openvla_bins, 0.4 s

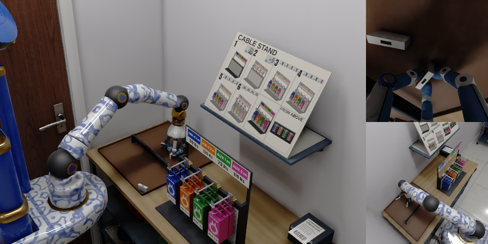R -41 145 2117, -12 91 39, 82 31 -49, 17, tips 0 -17 146, 15 8 146, -14 8 146. Base. Camera 1290, 0 -84 -54

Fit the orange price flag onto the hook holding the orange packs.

128 120 123 128 128 128 0 128 133 125 122 125 124 135 123 124 128 128 128
